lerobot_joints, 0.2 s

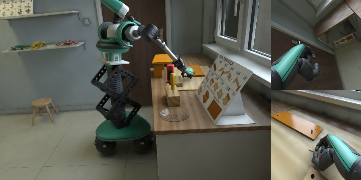R joints 46 101 -84 103 43 4 85, 407 -478 759, 21 44 -87, 90 -43 1, 0, tips 18 36 106, 19 54 108, 6 44 67, -10 42 60, -21 41 54. L joints 53 66 -8 119 69 -100 12, 467 342 1093, 3 18 -98, -97 25 2, 7, tips 17 -31 106, 18 -63 108, 7 -43 74, -10 -40 66, -21 -39 59. Torso joints 223. Base. Camera -723 -1641 1291, 45 82 -36, 86 -51 -9
{"right_j1.pos": 45.9, "right_j2.pos": 100.6, "right_j3.pos": -84.0, "right_j4.pos": 102.8, "right_j5.pos": 42.7, "right_j6.pos": 4.0, "right_j7.pos": 85.4, "right_grip.pos": 0, "right_thumb_x.pos": 17.8, "right_thumb_y.pos": 36.1, "right_thumb_z.pos": 105.8, "right_index_x.pos": 18.9, "right_index_y.pos": 53.9, "right_index_z.pos": 108.2, "right_middle_x.pos": 6.4, "right_middle_y.pos": 43.9, "right_middle_z.pos": 66.8, "right_ring_x.pos": -10.0, "right_ring_y.pos": 41.8, "right_ring_z.pos": 59.5, "right_little_x.pos": -21.3, "right_little_y.pos": 40.9, "right_little_z.pos": 53.9, "left_j1.pos": 52.5, "left_j2.pos": 65.8, "left_j3.pos": -8.0, "left_j4.pos": 118.7, "left_j5.pos": 68.9, "left_j6.pos": -100.5, "left_j7.pos": 11.9, "left_grip.pos": 7, "left_thumb_x.pos": 17.4, "left_thumb_y.pos": -31.2, "left_thumb_z.pos": 106.0, "left_index_x.pos": 17.7, "left_index_y.pos": -63.0, "left_index_z.pos": 107.9, "left_middle_x.pos": 6.7, "left_middle_y.pos": -43.3, "left_middle_z.pos": 74.3, "left_ring_x.pos": -9.9, "left_ring_y.pos": -40.4, "left_ring_z.pos": 66.2, "left_little_x.pos": -21.1, "left_little_y.pos": -39.1, "left_little_z.pos": 59.4, "t1.pos": 223.1, "forward.pos": 0.0, "left.pos": 0.0, "turn_left.pos": 0.0}

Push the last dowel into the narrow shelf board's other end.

{"right_j1.pos": 43.9, "right_j2.pos": 101.2, "right_j3.pos": -82.0, "right_j4.pos": 103.2, "right_j5.pos": 42.0, "right_j6.pos": 4.1, "right_j7.pos": 86.6, "right_grip.pos": 0, "right_thumb_x.pos": 17.7, "right_thumb_y.pos": 38.3, "right_thumb_z.pos": 104.6, "right_index_x.pos": 19.2, "right_index_y.pos": 51.6, "right_index_z.pos": 107.0, "right_middle_x.pos": 6.3, "right_middle_y.pos": 44.0, "right_middle_z.pos": 67.1, "right_ring_x.pos": -10.0, "right_ring_y.pos": 41.8, "right_ring_z.pos": 60.4, "right_little_x.pos": -20.8, "right_little_y.pos": 40.5, "right_little_z.pos": 53.6, "left_j1.pos": 52.6, "left_j2.pos": 65.7, "left_j3.pos": -8.1, "left_j4.pos": 118.8, "left_j5.pos": 68.9, "left_j6.pos": -100.5, "left_j7.pos": 11.9, "left_grip.pos": 7, "left_thumb_x.pos": 17.4, "left_thumb_y.pos": -31.1, "left_thumb_z.pos": 106.0, "left_index_x.pos": 17.4, "left_index_y.pos": -63.4, "left_index_z.pos": 107.9, "left_middle_x.pos": 6.7, "left_middle_y.pos": -43.4, "left_middle_z.pos": 74.4, "left_ring_x.pos": -10.0, "left_ring_y.pos": -40.5, "left_ring_z.pos": 66.4, "left_little_x.pos": -20.9, "left_little_y.pos": -39.1, "left_little_z.pos": 59.3, "t1.pos": 223.1, "forward.pos": 0.1, "left.pos": 0.1, "turn_left.pos": 0.0}
